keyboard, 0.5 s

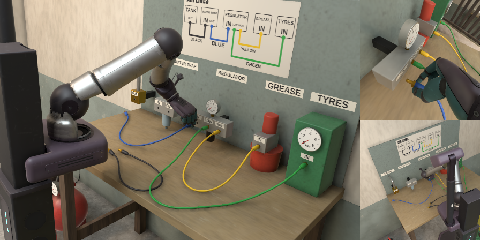R 76 567 1416, 20 94 26, 80 0 -60, 4, tips 17 32 125, 16 58 125, 7 45 63, -10 43 56, -22 42 51. Base. Camera 684, 2 36 93, 100 -6 0

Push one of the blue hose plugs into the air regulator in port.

> d10 f2 w10 x4 thumb -1 0 0
